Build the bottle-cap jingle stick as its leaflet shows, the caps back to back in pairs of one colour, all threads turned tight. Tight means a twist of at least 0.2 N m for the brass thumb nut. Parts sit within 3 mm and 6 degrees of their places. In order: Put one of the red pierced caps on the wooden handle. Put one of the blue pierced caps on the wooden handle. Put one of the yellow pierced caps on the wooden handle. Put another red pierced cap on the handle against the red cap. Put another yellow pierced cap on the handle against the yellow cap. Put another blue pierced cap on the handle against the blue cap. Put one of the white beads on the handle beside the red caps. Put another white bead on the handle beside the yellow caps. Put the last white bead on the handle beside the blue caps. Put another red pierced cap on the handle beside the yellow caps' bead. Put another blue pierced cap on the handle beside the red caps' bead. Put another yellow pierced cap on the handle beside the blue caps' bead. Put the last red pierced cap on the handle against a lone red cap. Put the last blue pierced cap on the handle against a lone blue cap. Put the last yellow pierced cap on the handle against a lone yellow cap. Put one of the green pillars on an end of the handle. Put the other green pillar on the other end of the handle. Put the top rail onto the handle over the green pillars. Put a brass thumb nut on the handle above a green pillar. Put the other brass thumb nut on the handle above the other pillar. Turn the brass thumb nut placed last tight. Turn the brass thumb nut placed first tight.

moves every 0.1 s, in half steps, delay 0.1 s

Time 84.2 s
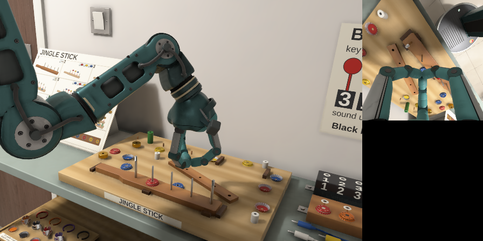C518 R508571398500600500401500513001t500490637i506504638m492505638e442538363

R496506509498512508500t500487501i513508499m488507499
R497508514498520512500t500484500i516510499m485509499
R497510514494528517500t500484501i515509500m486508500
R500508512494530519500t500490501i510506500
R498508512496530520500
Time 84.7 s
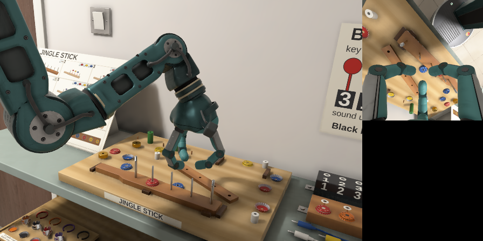C518 R507573401489599498405490530039t500471637i524514636m476514636e449536369

R498508512496532520500t500499500
R498508512494532519500t500500498
R498508512494530519500
R498508512494530519500t500500499
R498508512494532519500
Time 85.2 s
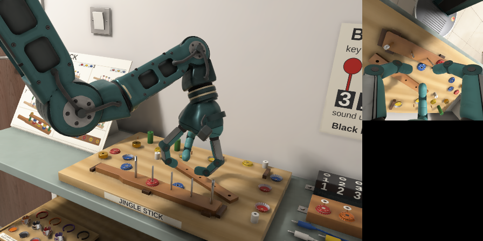C518 R506575404471596500420476555046t500469636i527516637m473515636e458531376

R498510512496530518500
R494520521497522514500
R487532536499510506500
R486532538
R491526523
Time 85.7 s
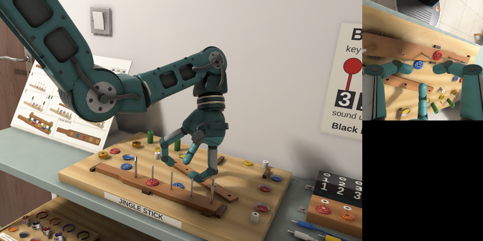C518 R503580410461592503435470570046t500469636i527516637m473515636e463527381

R496516507
R500508502
hold
hold
R502510500
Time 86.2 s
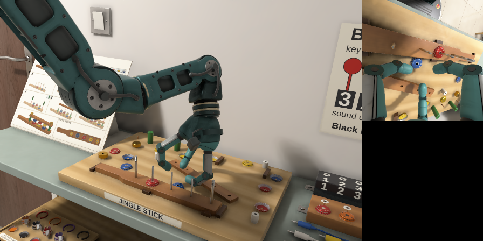C518 R503583412461592503435470570046t500469636i527516637m473515636e463527381

R502520498
R502522498
R500520498
R500514498
R498510500
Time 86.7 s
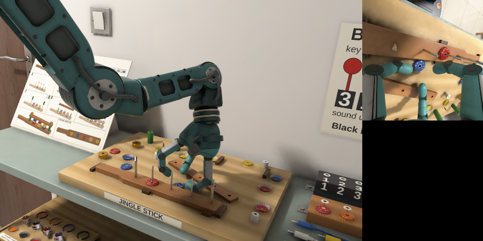C518 R503588412461592503435470570046t500469636i527516637m473515636e463527381

R496504501
R493502505
R489502506
R484502507
R478502510
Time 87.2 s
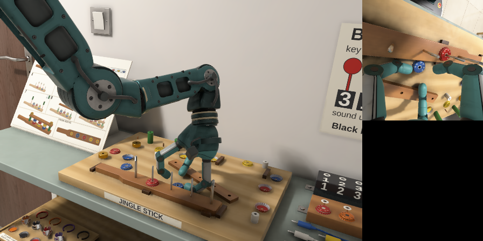C518 R502588412462592503435471570046t500468636i527516637m473515636e461528381

R473502511
R471502513t500501500
R471502514
R470502516
R465504520
